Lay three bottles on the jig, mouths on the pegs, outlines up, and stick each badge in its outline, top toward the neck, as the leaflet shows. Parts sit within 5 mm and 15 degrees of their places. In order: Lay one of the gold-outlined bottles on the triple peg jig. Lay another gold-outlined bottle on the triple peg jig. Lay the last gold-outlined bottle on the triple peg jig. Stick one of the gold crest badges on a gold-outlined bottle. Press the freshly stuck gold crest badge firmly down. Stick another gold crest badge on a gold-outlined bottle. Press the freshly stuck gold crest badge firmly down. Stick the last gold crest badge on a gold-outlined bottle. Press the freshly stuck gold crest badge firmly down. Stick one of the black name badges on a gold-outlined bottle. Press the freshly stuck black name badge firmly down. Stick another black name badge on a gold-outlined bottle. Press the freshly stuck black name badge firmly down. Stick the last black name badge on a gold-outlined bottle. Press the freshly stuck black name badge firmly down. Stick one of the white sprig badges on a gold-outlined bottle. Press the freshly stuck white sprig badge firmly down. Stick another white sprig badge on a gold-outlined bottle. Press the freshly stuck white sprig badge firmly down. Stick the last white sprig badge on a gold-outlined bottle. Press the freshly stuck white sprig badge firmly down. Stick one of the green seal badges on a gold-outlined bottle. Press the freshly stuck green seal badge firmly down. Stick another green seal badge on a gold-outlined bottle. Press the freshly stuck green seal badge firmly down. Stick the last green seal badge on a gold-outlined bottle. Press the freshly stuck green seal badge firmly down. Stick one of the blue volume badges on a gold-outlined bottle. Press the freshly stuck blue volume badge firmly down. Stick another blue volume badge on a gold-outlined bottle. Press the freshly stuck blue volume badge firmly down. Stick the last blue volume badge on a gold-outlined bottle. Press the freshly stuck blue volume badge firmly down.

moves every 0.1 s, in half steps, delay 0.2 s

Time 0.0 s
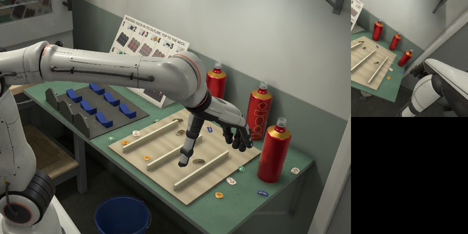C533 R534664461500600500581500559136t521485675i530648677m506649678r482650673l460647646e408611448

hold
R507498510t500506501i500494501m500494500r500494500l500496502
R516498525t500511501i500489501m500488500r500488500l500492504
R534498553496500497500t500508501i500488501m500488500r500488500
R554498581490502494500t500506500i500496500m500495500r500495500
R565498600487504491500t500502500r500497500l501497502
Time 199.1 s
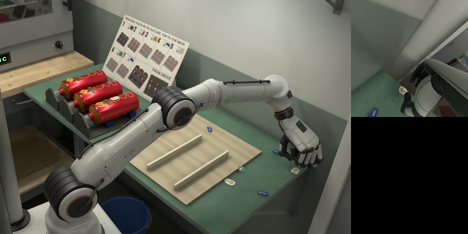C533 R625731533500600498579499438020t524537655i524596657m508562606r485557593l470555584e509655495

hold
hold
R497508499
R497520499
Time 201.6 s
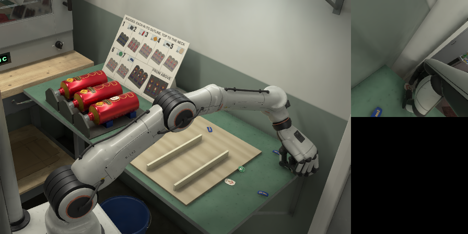C533 R626741533501600499579499439006t524547653i525586656m509561601r486557589l470556581e510657495

Rt501505498i501493497m500500496r500501496l500501497
Rt500501499i500496498m500500496r500501496l500501497
R496504500500500500500i500497499m500501498r500502498l500501498
Rm500501500r500502500l500500501
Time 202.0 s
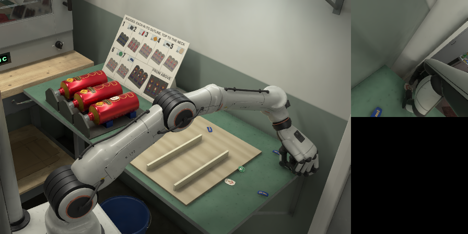C533 R626741533501600499579499439006t524547654i525586656m509561595r486558584l470557576e510657495

Rm500501502r500501502
R494498501
R491490504
R471474514499496503500
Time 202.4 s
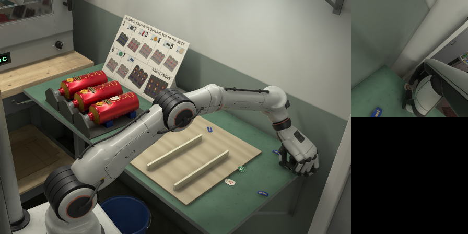C533 R626741533501600499579499439007t524546653i525586656m509562594r486559584l469557576e510656495

R442458532500488504500i501495497
R416448546499482507500t501503500i501496498m500500499r499500499l501500499
R403454552499476512500t500500502i500502501m500499511r500498509l501498508
R434474533500482509500
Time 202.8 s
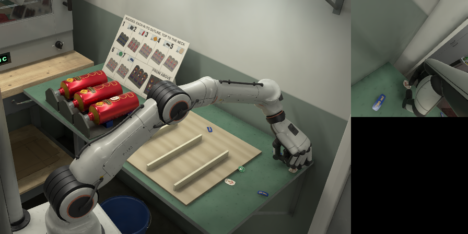C533 R617735538499600499583500444004t524548653i526583655m509563595r486559585l469557577e506651495

Rm500500509
R499500498500500504500l500500502
hold
hold
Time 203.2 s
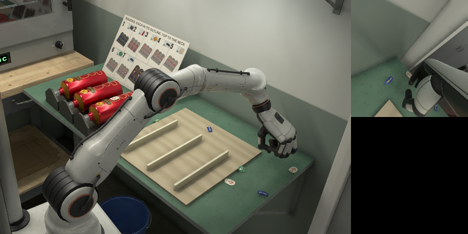C533 R606730544495600498588504452005t525548655i526586657m509561605r486557593l470555584e498641494

R499498498500500500500
R501498497t500498500i499502500
R512496492t500492500i499507500
R525494484501498497500t499488502i498511500
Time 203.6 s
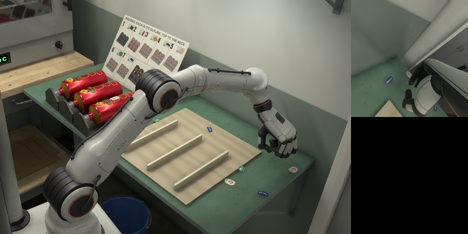C533 R606730544494600498588504452005t525547655i526586657m509562605r486557594l470555585e498642495

R550494470501488493500t499490501
R568492461504480489500
R564496463504482489500t500499499
R548502471503488492500t500500499
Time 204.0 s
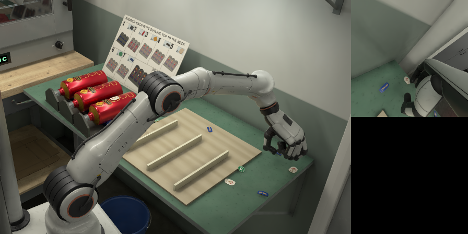C533 R615729540497600498590502457022t524536656i524597657m509562606r486557594l470555585e500643493

R527506483502494495500
R512506492
hold
hold
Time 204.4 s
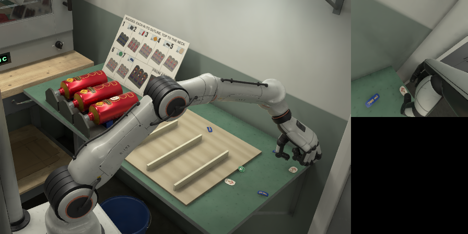C533 R624731535501600500594499465023t524536655i524597657m509562606r486557594l470555585e504644489

hold
hold
hold
R499508498
R498518496
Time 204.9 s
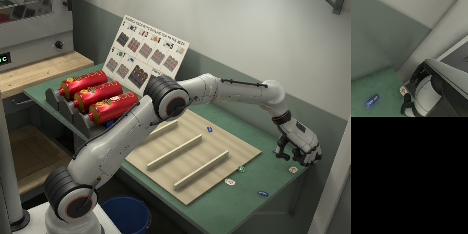C533 R624731535502600500594498465023t524536655i524597657m509562606r486557594l470555585e504644489

R500532496
R500540496
R499536498
R499522498
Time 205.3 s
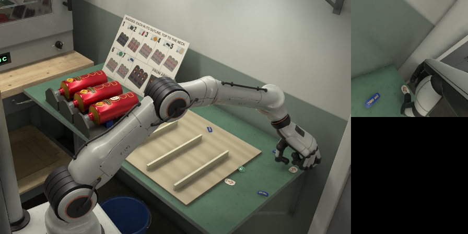C533 R625736535502600500594498465023t524536655i524597657m509562606r486557594l470555585e505645490

hold
hold
R497502499
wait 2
R499506498
Rt501505500i501494500
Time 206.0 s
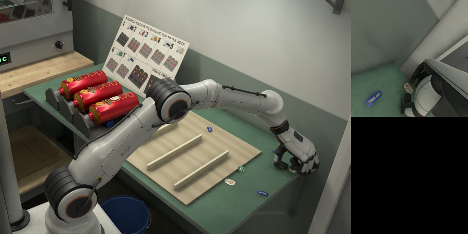C533 R625741535502600500594498465022t523536654i524597657m509562606r486557594l470555585e506646490

Rt501511500i501489500
Rt501511500i500500499
Rt500499500i501498498
R496506500498500501500t500497500i501495497m500500498r500500498l501500498
Rt501500499i502489496m500499495r500500496l501500496
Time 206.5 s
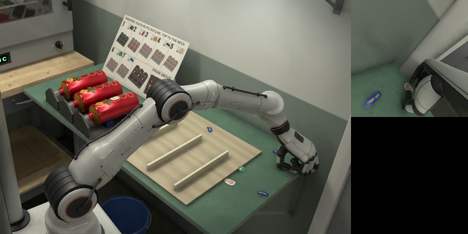C533 R625741534502600500594498465012t524546654i524595657m509562606r486557594l470555585e506647490

Rt501505498i502487495r500500496
Rm500500495r500500496l501501496
Rt500505499i502487496m500500495r500500496l501501496
Rt500503500r500500496
